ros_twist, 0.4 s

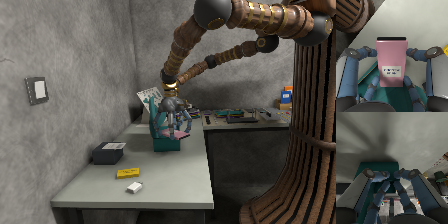R 660 -122 879, -4 54 -84, -74 55 39, 24, tips 0 -22 179, 21 0 178, -1 22 179, -22 1 179. L 648 144 917, 0 0 -100, -4 100 0, 110, tips 0 66 179, 64 -2 178, 3 -64 178, -63 2 178. Base. Camera 531 1135 1236, 13 -97 -21, -99 -12 -8

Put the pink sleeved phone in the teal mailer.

right_twist: {linear: {x: 0.000, y: -0.001, z: 0.000}, angular: {x: 0.00, y: 0.00, z: 0.00}}
right_gripper: {position: 0.022}
right_thumb: {thumb_x: 0.000, thumb_y: 0.000, thumb_z: 0.000}
right_index: {index_x: 0.000, index_y: 0.000, index_z: 0.000}
right_middle: {middle_x: 0.003, middle_y: -0.001, middle_z: 0.000}
right_ring: {ring_x: 0.000, ring_y: -0.006, ring_z: 0.000}
left_twist: {linear: {x: 0.035, y: -0.221, z: 0.005}, angular: {x: 0.01, y: 0.00, z: -0.81}}
left_gripper: {position: 0.095}
left_thumb: {thumb_x: 0.000, thumb_y: 0.000, thumb_z: 0.000}
left_index: {index_x: 0.000, index_y: 0.000, index_z: 0.000}
left_middle: {middle_x: -0.003, middle_y: 0.000, middle_z: 0.000}
left_ring: {ring_x: 0.000, ring_y: -0.001, ring_z: 0.003}
cmd_vel: {linear: {x: 0.000, y: 0.000}, angular: {z: 0.000}}
